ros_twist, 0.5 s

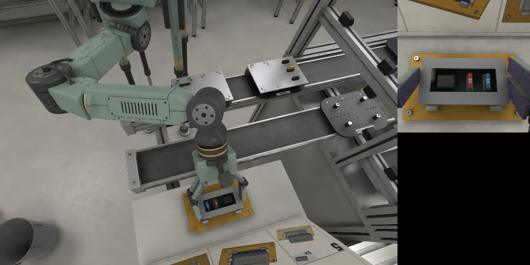R 773 345 50, 60 23 -76, 35 -94 0, 103. Base. Camera 834 279 568, -43 -1 -90, -9 100 4

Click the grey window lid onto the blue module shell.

twist: {linear: {x: 0.001, y: 0.001, z: -0.001}, angular: {x: 0.00, y: 0.00, z: 0.00}}
gripper: {position: 0.091}
cmd_vel: {linear: {x: 0.000, y: 0.000}, angular: {z: 0.000}}
